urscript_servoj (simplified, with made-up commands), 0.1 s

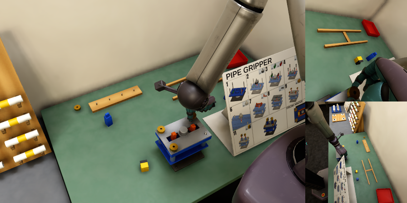R joints 17 53 30 124 78 -58 -18, 429 -33 127, 1 0 -100, 43 -90 0, 9, tips 14 28 123, 16 60 124, 7 44 71, -10 40 63, -21 39 56. Torso joints 826. Camera 64 432 807, 53 -43 -73, -63 -78 0
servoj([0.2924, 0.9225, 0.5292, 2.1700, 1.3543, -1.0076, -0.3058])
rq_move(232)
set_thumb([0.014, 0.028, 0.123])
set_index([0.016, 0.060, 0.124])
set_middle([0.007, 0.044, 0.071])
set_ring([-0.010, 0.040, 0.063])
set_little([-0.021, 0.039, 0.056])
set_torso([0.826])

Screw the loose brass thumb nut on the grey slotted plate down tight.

servoj([0.2847, 1.0021, 0.5935, 1.9322, 1.8785, -1.1954, -0.1643])
rq_move(255)
set_thumb([0.020, 0.065, 0.106])
set_index([0.022, 0.028, 0.107])
set_middle([0.007, 0.044, 0.069])
set_ring([-0.010, 0.041, 0.061])
set_little([-0.020, 0.040, 0.055])
